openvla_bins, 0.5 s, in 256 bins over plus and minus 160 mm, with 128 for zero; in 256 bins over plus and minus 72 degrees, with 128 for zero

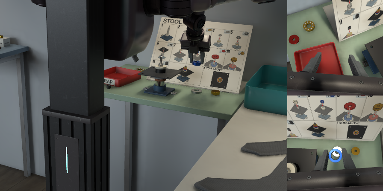R 215 -143 1766, 14 66 74, 95 12 -29, 33. L -57 -168 1908, 40 72 57, 59 28 -76, 68. Base. Camera 560, 3 -95 -32

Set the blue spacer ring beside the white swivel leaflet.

208 183 138 127 163 140 56 172 139 45 128 133 130 157 128 128 128
